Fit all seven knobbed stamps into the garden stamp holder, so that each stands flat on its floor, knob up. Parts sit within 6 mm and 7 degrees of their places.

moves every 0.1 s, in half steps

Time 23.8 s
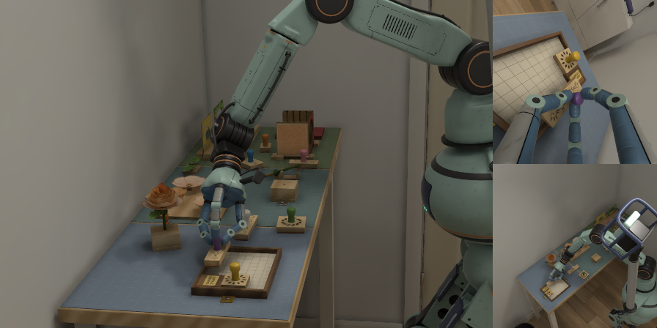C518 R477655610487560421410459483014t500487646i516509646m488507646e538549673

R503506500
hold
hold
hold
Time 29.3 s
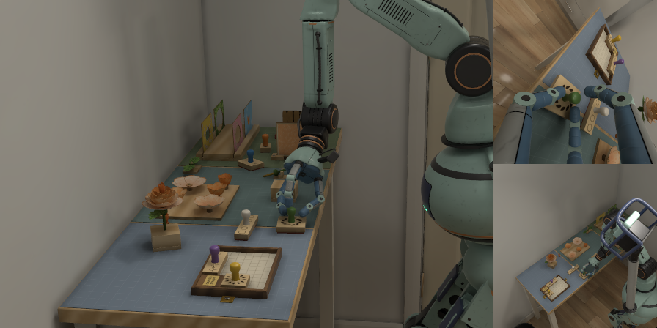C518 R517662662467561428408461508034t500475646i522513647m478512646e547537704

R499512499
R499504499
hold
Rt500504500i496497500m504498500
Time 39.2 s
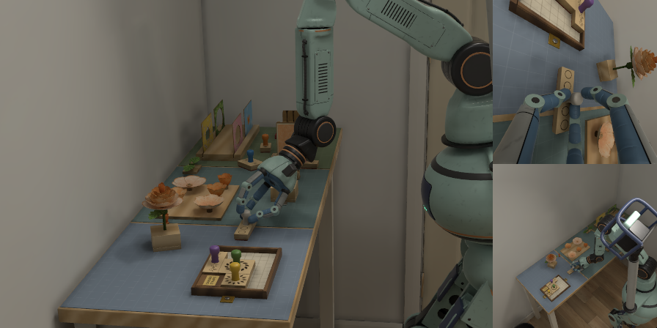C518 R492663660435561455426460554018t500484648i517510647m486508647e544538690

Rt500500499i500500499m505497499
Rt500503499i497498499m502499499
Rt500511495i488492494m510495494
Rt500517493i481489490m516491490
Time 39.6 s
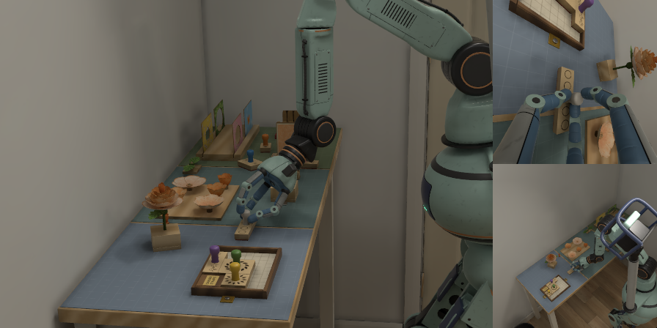C518 R492663660435561455426460554016t500486647i516510647m488507646e544538690

Rt500515492i481489489m517490489
hold
Rt500514493i482488490
hold
hold
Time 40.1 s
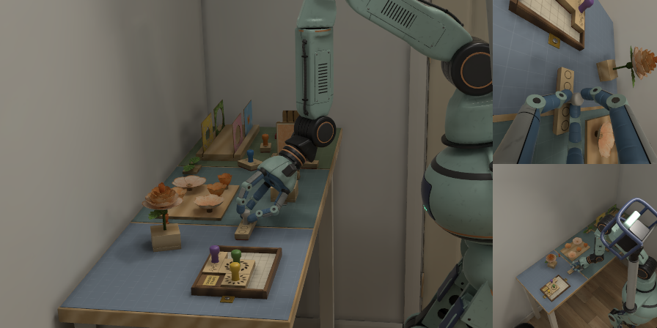C518 R492663660435561455426460554015t500487647i516510647m488507646e544538690

R508490491
R517480483
R530476468
R540476455
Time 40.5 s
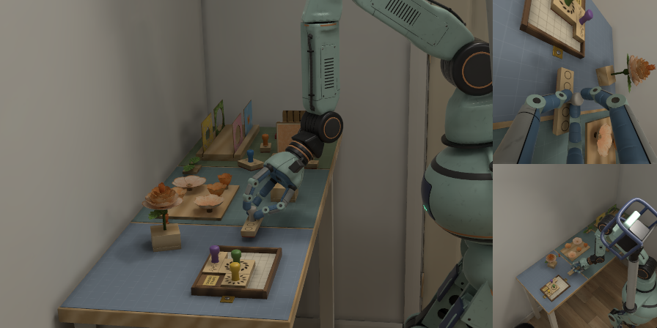C518 R497659655435561455426460554015t500487647i516510647m488507646e546535687

R545476438
R544476423500500503500
R538482412
R526484403500498503500
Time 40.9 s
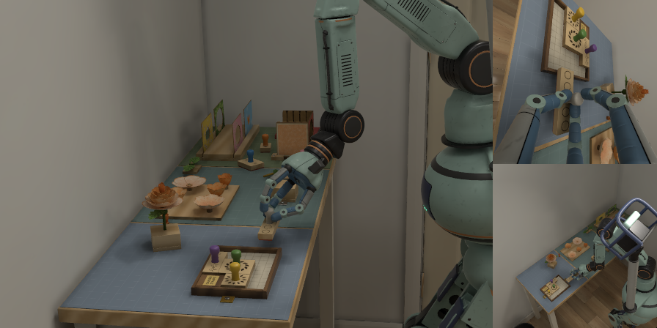C518 R505654637434560455426459554015t500487647i516510647m488507646e551530674

R514488402
R501492404
R491494403
R484498404
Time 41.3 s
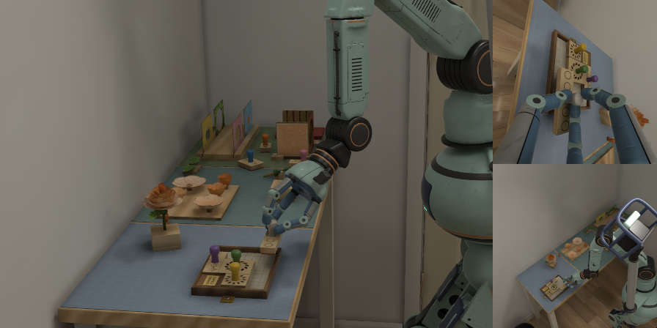C518 R505652616434560455426459553015t500487647i516510647m488507646e556529659

R478500410t500515492i481487489m517490489
R476502421499498501500t500517491i479486487m520489487
R476506435t500518490i477485485m522487485
R479508449t500519489i476484484m523487484
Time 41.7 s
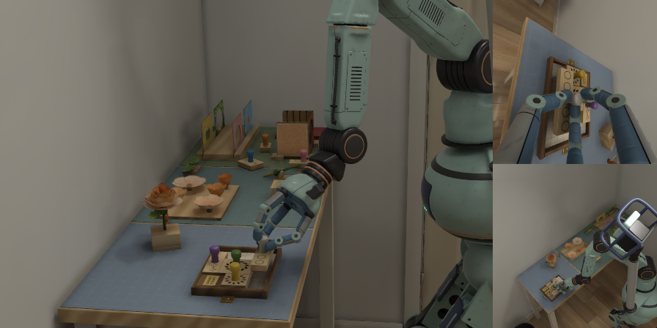C518 R500653599434559454426459553014t500487647i516509647m488507646e558533650

R485512464
R493512479501500501500t500517491i479486487m520488487
R494508492t500514493i482488489m516490490
R499502499
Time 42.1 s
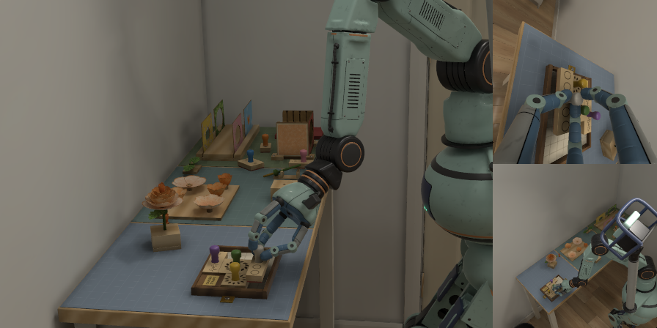C518 R498656595434559454426458553014t500487647i516509647m488507646e557536646

hold
hold
R501500501496500501500
R504500501493500502500
R501504501
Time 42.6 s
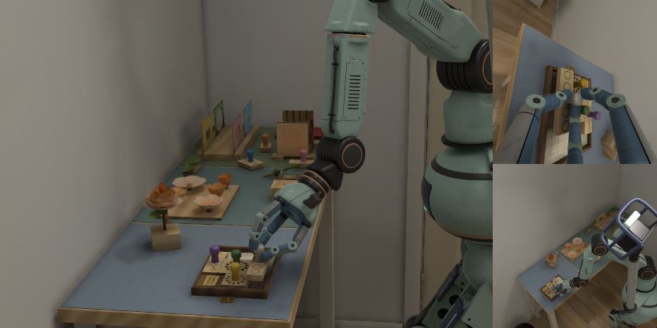C518 R499655595433558453426459554014t500486647i516509647m488507646e557537646

R500508500
R500510500
R500510500
R500508500
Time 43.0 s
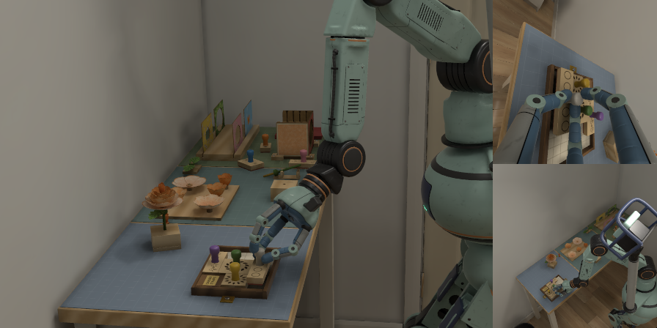C518 R499657595433557453426459554014t500486647i516509647m488507646e556538645

R500508500
hold
R499504501
R499504501
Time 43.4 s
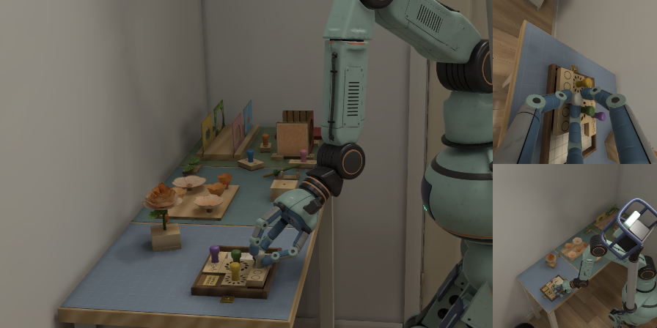C518 R498659595433557453426459554014t500486647i516509647m488507646e555539645

R500508500
R500510497
R500510494
R500508497
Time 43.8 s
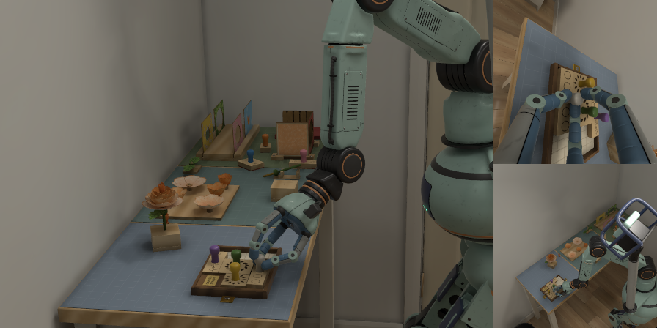C518 R498661595433558453426459554014t500486647i516509647m488507646e554541644

R500506500
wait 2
Rt500510495i486491493m512493493
Rt500504499i495497498m504497498
Rt500499500i501500500m499500500
Rt500497500i503501500m498501500
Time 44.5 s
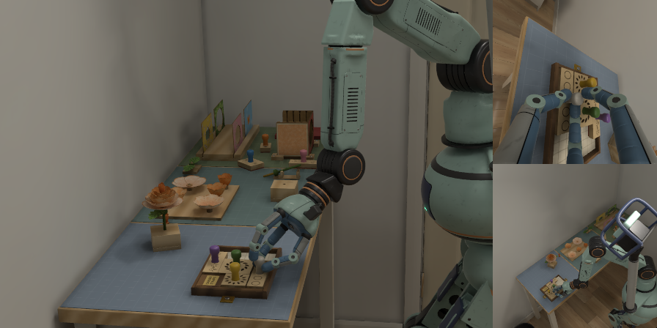C518 R498661595433557452426459554018t500485647i517511647m487508647e554542644

Rt500495500i504502500m496502500
Rt500489499i508504499m491505499
Rt500491499i506503499m492504500
Rt500495500i501500500
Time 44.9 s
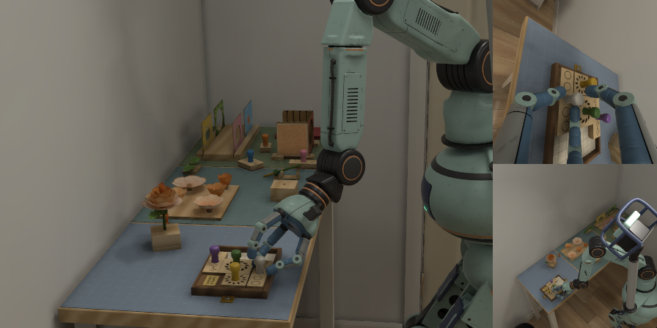C518 R498661595433557453426459554035t500475646i524514646m479512646e554542644

R500498500
R500482500
R500464500
R497446506
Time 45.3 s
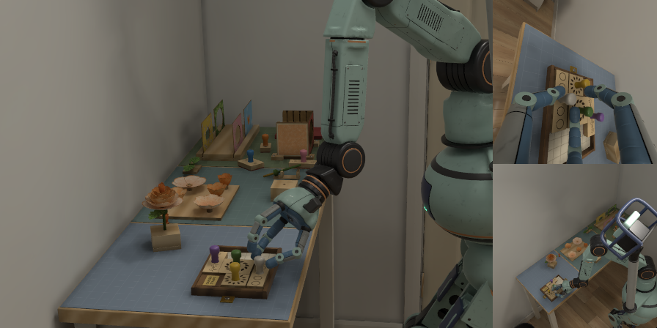C518 R498656595433557453426459554035t500475647i522513647m478512646e555538645

R493442519500502500500
R483458553500504500500
R472480584503506500500
R469492601503508500500
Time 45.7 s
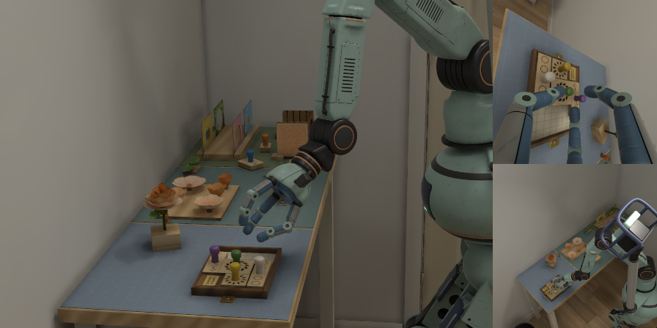C518 R494648608432558455428459556035t500475647i522512647m478512646e557530654

R474496605503508500500
R479498605503508500500
R485500605503510500500
R489500606503510500500
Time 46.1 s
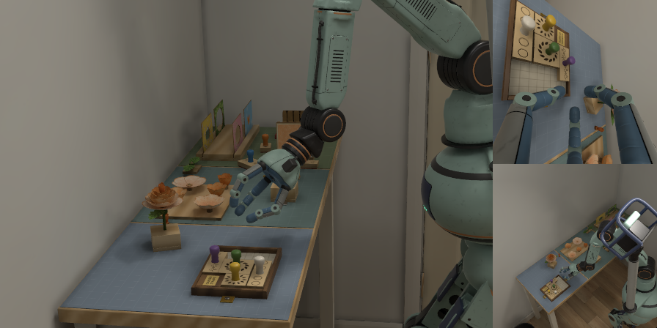C518 R490648632429559461432458560035t500475647i522512647m478512646e555528667

R492500606501510499500
R499502608501510499500
R504502606501510499500
R508500605501512499500
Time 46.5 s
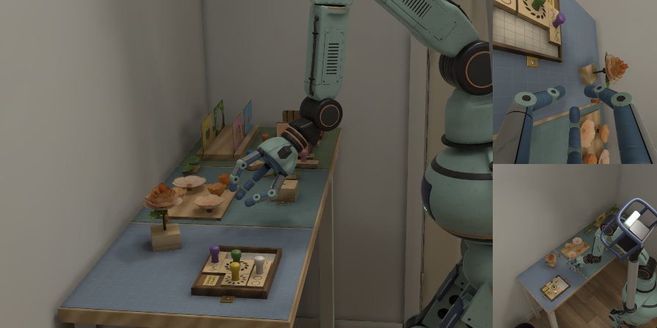C518 R490648656427560467436458564035t500475647i522512647m478512646e554526680

R513502607501512499500
R519502607501512499500
R522502607500514497500
R525502604500514497500
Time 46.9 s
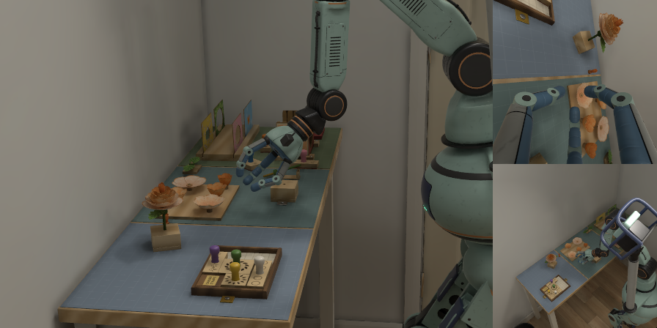C518 R494649680425561474442459570035t500475647i522512647m478512646e555525694

R529504600500514497500
R533504601500516497500
R537504600500516497500
R542504598500516500500
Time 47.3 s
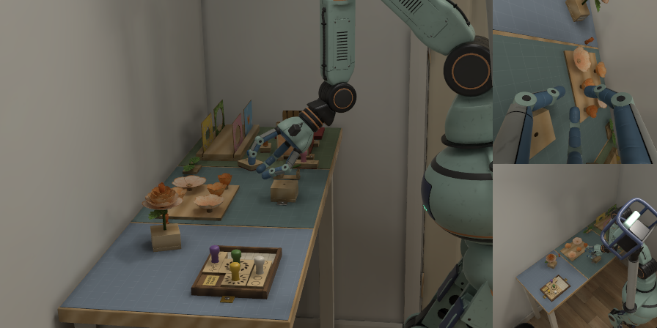C518 R502650702424562482449460576035t500475647i522512647m478512646e558524707

R546504597500518500500
R547504595499518499500
R547504592499518499500
R551504594499520499500
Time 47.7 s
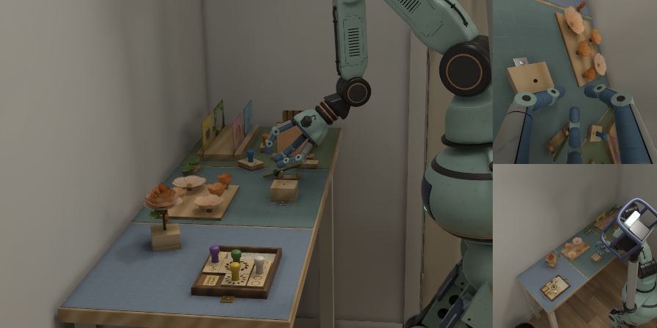C518 R513651724422562492460461583035t500475647i522512647m478512646e564525720

R554504591500518500500
R557506591500518500500
R557506588500520500500
R555506581500520500500
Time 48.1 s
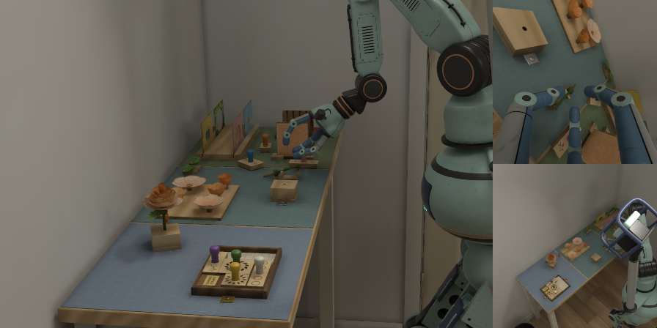C518 R525652744422562502472461588035t500475647i522512647m478512646e572526733

R555506575501518501500
R545506563501514501500
R538508553501512501500
R528508538501510501500
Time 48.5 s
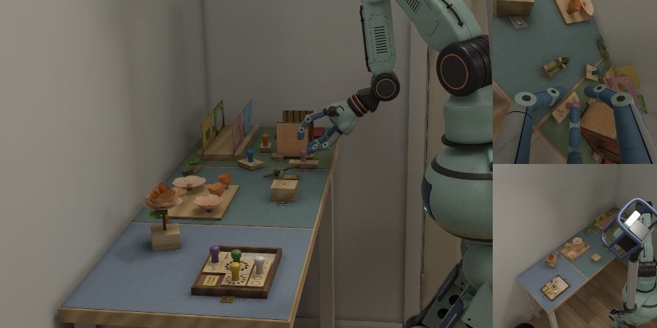C518 R535653757421561511482460590035t500475647i522512647m478512646e579528742

R519506524500506500500
R510504513
hold
hold
hold
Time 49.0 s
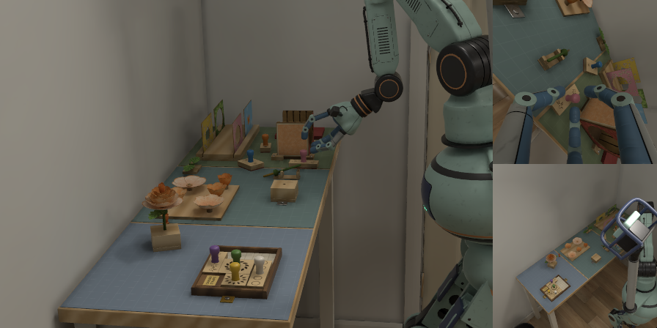C518 R537654760422561512483461590035t500475647i522512647m478512646e581529745

R492498509500502500500
R486500520
R479508527500502500500
R479520530
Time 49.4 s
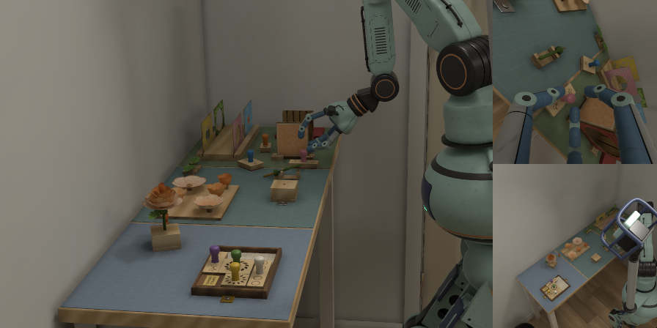C518 R534654763422561513484461591035t500475647i522512647m478512646e580530745

R488530519
R497534506
R500532500
R500524500
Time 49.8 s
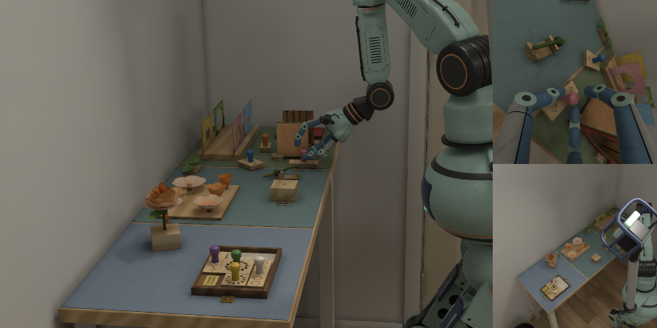C518 R532661766422561513484461591035t500475647i522512647m478512646e577537749

R500512500
hold
hold
Rt500505500i495497500m504498500
hold
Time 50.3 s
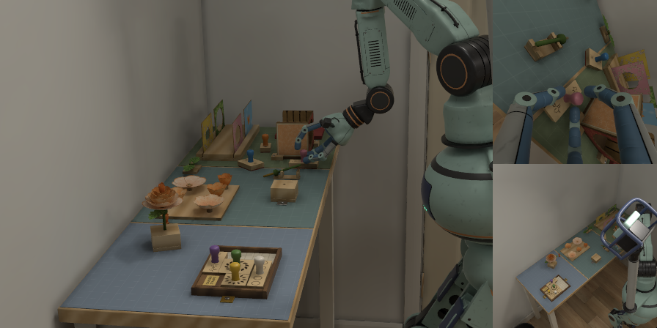C518 R532663766422561513485461591033t500476647i521512647m479512646e577538750

Rt500506500i495497500m504498500
Rt500506500i495497500m504498500
Rt500505500i499500500m504498501
Rt500506500m504498500
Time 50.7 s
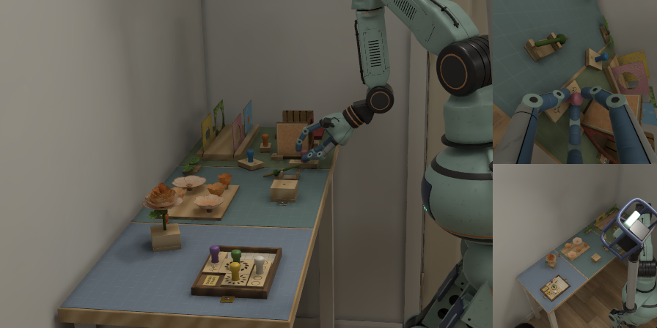C518 R532663766422561513485461591021t500483647i517510648m484509647e577538750

Rt500506500m505497500
Rt500500499m505497499
Rt500504498i494496497m505497498
Rt500511494i484491492m512493492
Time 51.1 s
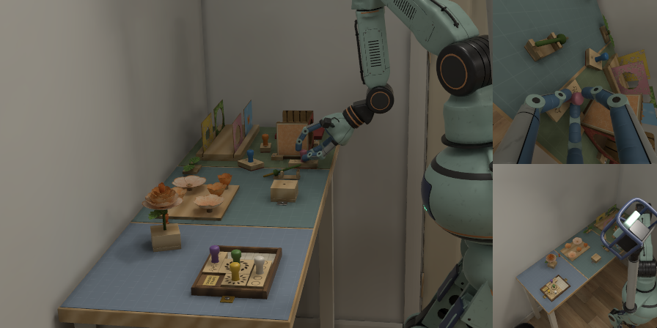C518 R532663766422561513485461591018t500485647i517510647m487508647e577538750

Rt500516492i480489489m517491489
Rt500514493
Ri481489489m516491490
Rt500514493i481488489m517490490
hold
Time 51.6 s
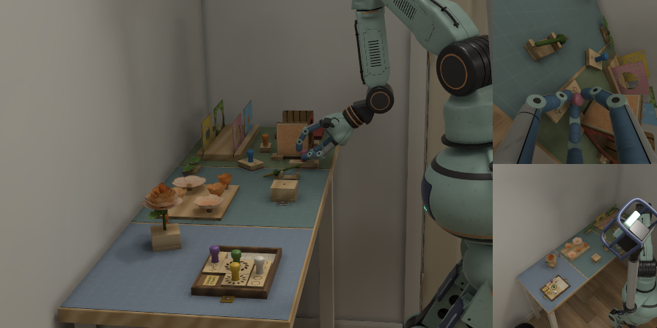C518 R532663766422561513485461591015t500488646i516510647m487507646e577538750

R499498499i480487488m518490489
R497484497t500515492m518490488
R491470492i479487487m519490488
R480460478t500516492
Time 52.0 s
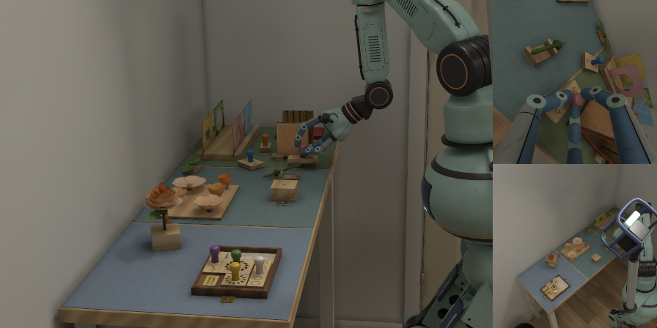C518 R531658764422561513485461591014t500488646i516510647m487507646e577535747

R465456464t500516491i478487486m520489487
R450458451i478486486
R439462439i477486486
R435470429t500517491i477486485m521489486
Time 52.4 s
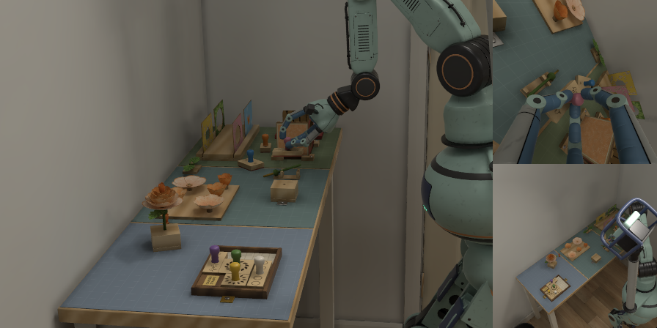C518 R519649752422561513485461591014t500488646i516510647m487507646e573526734

R435478426503500500500i477485485m522488486
R435482423t500517490i476485484m522488485
R438484421t500518490
R442488419m523488485
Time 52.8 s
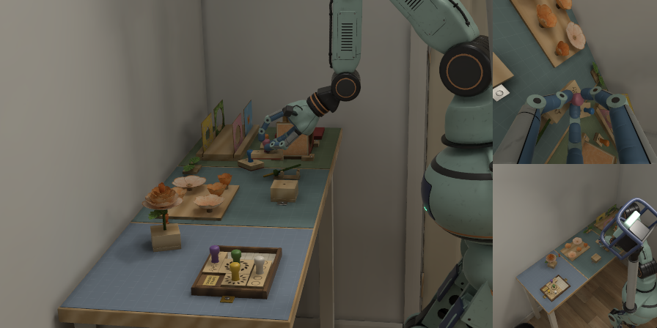C518 R505646735422561514485460590014t500488646i516510647m487507646e566522718

R443492418
R445494413
R447494411500498500500
R452496409
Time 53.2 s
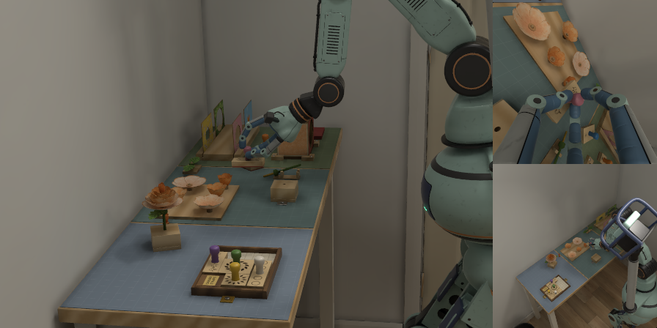C518 R493644716422561514484460590014t500488646i516510647m488507646e561521704

R454498409
R459500407
R463502403
R468504403
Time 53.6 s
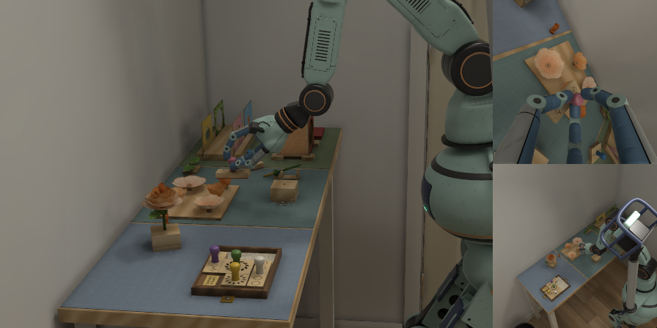C518 R484644695422561514484460590014t500488646i516510647m488507646e557522690

R473504402501498501500
R478506399
R482508397
R488508400
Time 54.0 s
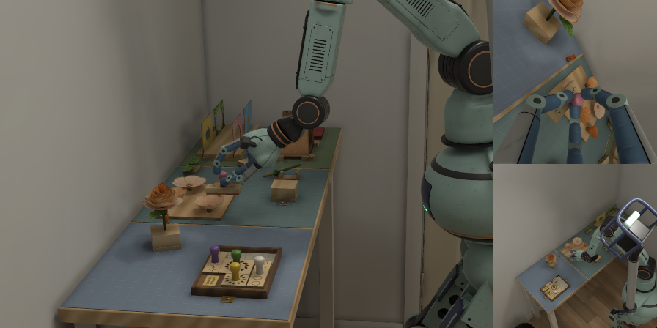C518 R480646672421560514484459590014t500488646i516510647m488507646e555525676

R495508398
R501510398
R504512398
R509514398500498500500
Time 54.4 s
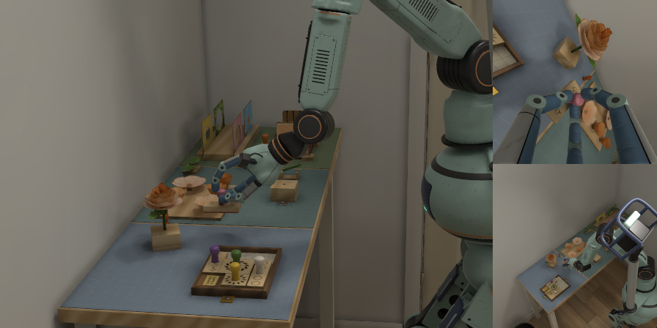C518 R480648650421560513484459590014t500488646i516510647m488507646e555529662

R515516401
R517516411
R520518419
R520518430
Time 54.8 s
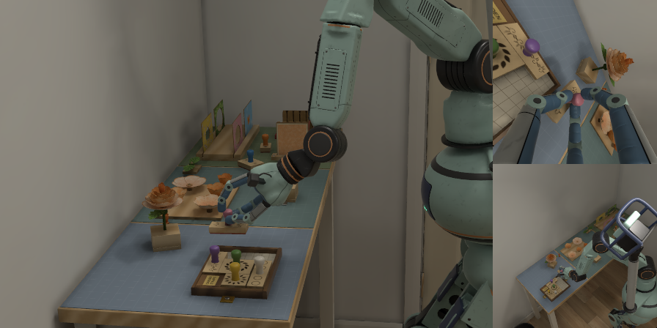C518 R484652630422561513484459590014t500488646i516510647m488507646e557534649

R516516446
R511514463
R508514477
R503510489
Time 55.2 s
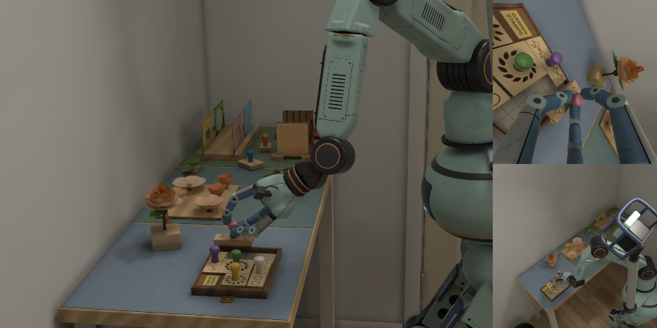C518 R486656623421561513483459590014t500488646i516510647m488507646e558538643

R501504496
hold
hold
R500502500501500501500t501517490i476484483
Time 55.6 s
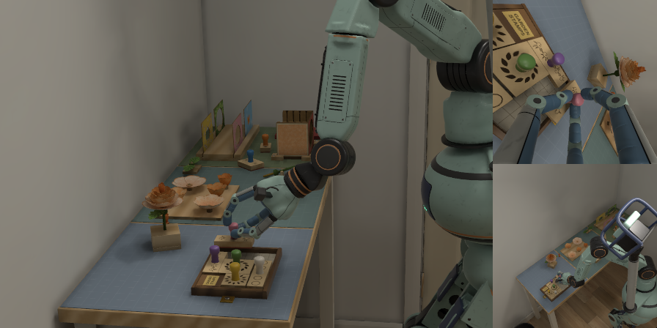C518 R486656623421560513483459590014t500488646i516510647m488507646e558538642

R500506497
R500508497
R500508500
R500508500
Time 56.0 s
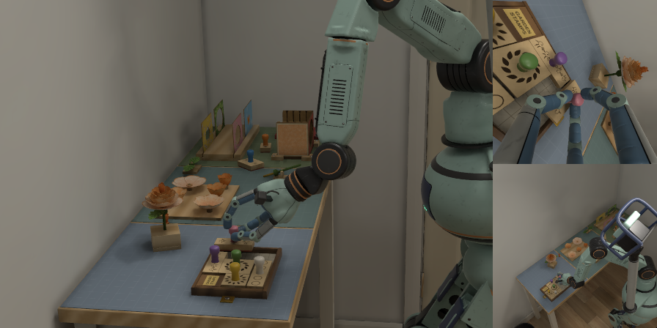C518 R486657623421560513484459590014t500488646i516509646m488507646e557540641

R500510500
R500512500
R499512501
R497512503
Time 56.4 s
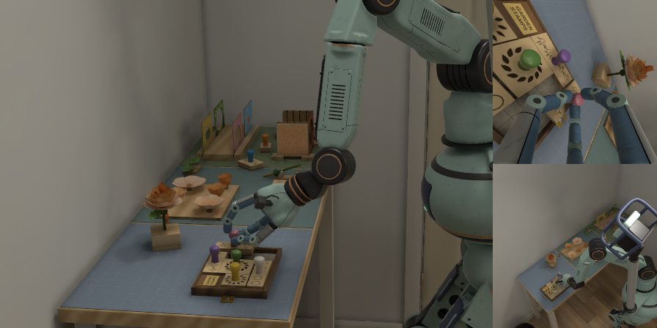C518 R486660623421560513484459590014t500488646i516509646m488507646e556542641

R497510503
R499508501
hold
R500502500
hold
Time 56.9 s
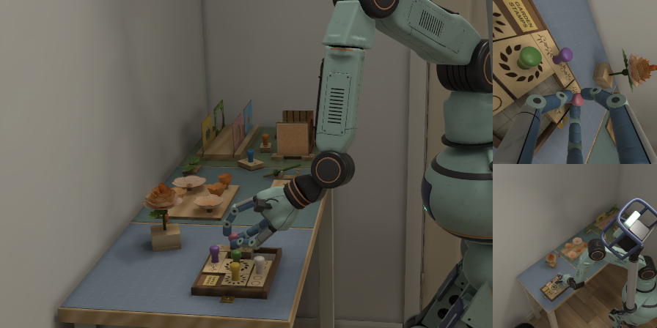C518 R486661623421560513484459590014t500488646i516510646m488507646e555543640

hold
Rt501513493i481488489m518491489
Rt500505498i493496497m507497497
Rt500499500i501500500m499501500
Rt500497500i502501500m497502500
Rt500495500i504502500m496502500
Rt500488500i508504500m492505500
Rt500490500i507503500m494504500
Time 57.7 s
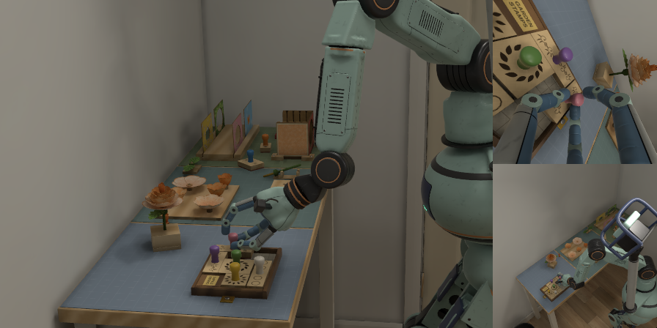C518 R486661623421560513484459590027t500481646i521512647m483510646e555543640

Rt500495500i501500500m496502500
R500498500t500499500
R500484500
R500466500
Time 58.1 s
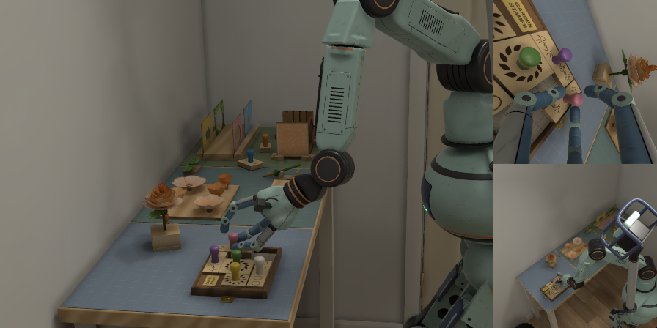C518 R486660623421560513484459590034t500475646i522513647m479512646e556542641

R500448503
R500440511501502501500
R504454545503506497500
R506476581503510494500
